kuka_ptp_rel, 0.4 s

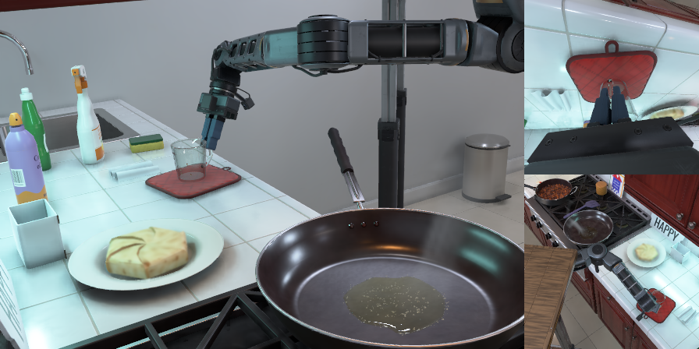R joints 55 96 101 82 109 91 67, 375 -671 81, 43 -20 -88, 41 91 0, 9. Torso joints 342. Camera 1618 -144 471, -90 -28 -34, -28 96 -6

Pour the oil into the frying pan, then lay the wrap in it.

PTP_REL {A1 0.13, A2 -0.01, A3 0.01, A4 -0.21, A5 -0.02, A6 -0.01, A7 0.08}
GRIP(39.7)
